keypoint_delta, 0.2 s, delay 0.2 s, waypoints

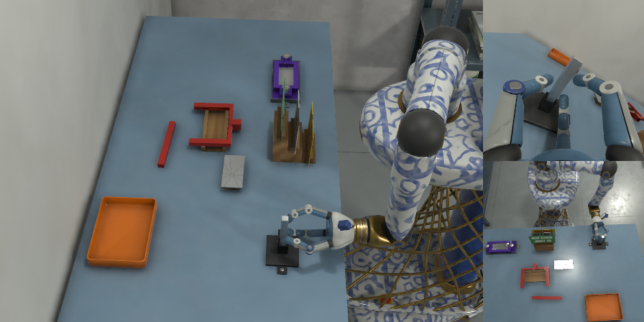R 119 1218 974, -100 0 1, 1 -1 100, 36, tips 0 -27 147, 22 14 146, -22 13 146. Base. Camera 1296, 0 71 70, 100 0 0

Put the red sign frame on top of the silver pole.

R523477506500500493499499502t500501500i500500500m499500501 B500500500
